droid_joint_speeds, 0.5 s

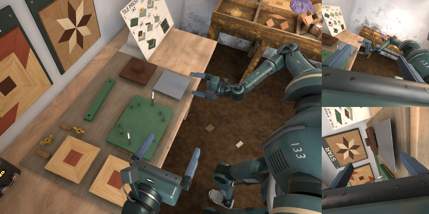R joints 34 74 -72 132 -27 -60 10, 470 -287 92, 96 -3 -26, -26 1 -96, 110. L joints 46 43 -3 101 -50 86 -24, 416 198 388, -3 -100 -9, -97 1 23, 110. Torso joints 428. Base. Camera 381 409 848, 19 -54 -82, -91 -41 6

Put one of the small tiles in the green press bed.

[0.00, 0.00, 0.00, 0.00, 0.00, 0.00, 0.00, 0.00, 0.00, 0.09, -0.29, 0.10, 0.09, -0.53, 0.10, 0.00, -0.001, 0.000, 0.000, 0.000]
